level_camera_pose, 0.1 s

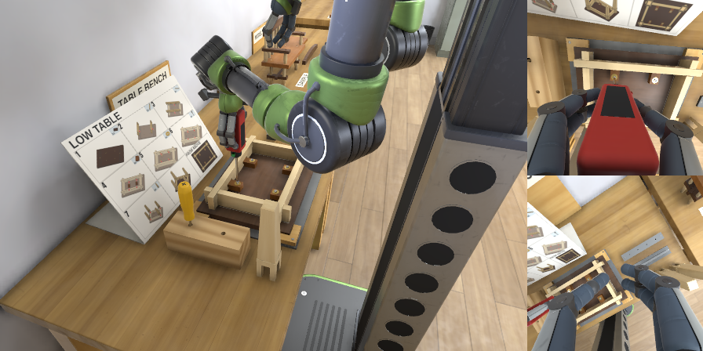R 33 294 1017, -24 95 20, 70 3 71, 16, tips 0 -17 146, 12 17 147, -12 16 147. L -73 460 750, 1 100 -1, 34 0 94, 36, tips 0 26 144, 12 -26 146, -12 -26 145. Base. Camera 1413, 0 61 79, 100 0 0
R508573504476595520570503571016t500500500i500500500m500500500 L482615437501600499534500594036t500500500i500500500m500500500 B500500500

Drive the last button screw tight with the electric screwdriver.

L482617437501600499535500594021t500477492i500520494m500520494
